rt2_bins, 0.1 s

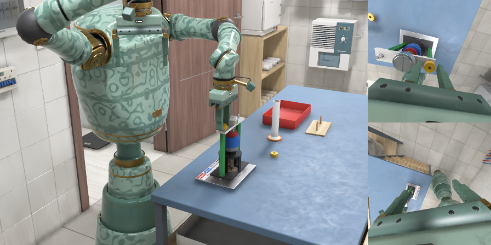R 370 -383 471, 0 0 -100, -84 -54 0, 110. L 471 -103 216, 0 0 -100, -2 -100 0, 38. Base. Camera 1056 -1315 753, -48 80 -37, 86 51 -2

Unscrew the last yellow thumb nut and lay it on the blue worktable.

0 128 128 128 128 128 128 0 127 129 128 128 128 83 168 128 128 128
